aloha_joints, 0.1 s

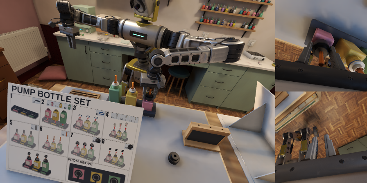R joints 94 88 -73 126 -77 107 -140, 300 -360 223, 0 0 -100, -1 -100 0, 18. L joints 111 57 -115 126 -85 78 -86, 353 215 123, 0 1 -100, 47 -88 -1, 43. Torso joints 383. Base. Camera 837 343 533, -73 -30 -62, -45 88 11
[1.940, 0.993, -2.011, 2.194, -1.482, 1.359, -1.503, 0.39, 1.646, 1.544, -1.278, 2.198, -1.344, 1.869, -2.439, 0.16, 0.383, 0.000, 0.000, 0.000]

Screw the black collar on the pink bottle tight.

[1.919, 0.997, -1.987, 2.189, -1.482, 1.366, -1.995, 0.31, 1.646, 1.544, -1.278, 2.197, -1.345, 1.868, -2.441, 0.16, 0.383, 0.000, 0.000, 0.000]
